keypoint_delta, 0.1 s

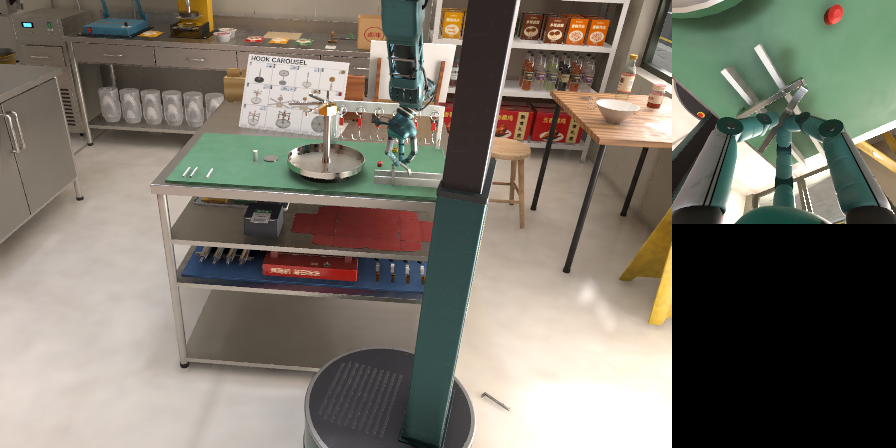R 238 676 1632, 9 99 6, 90 -10 43, 3, tips 0 -15 152, 6 4 149, -6 4 149. Base. Camera 1558, 2 49 87, 100 -4 0

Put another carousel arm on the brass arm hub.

R478501499514498508496498516t500517491i487492491m513492491 B500500500
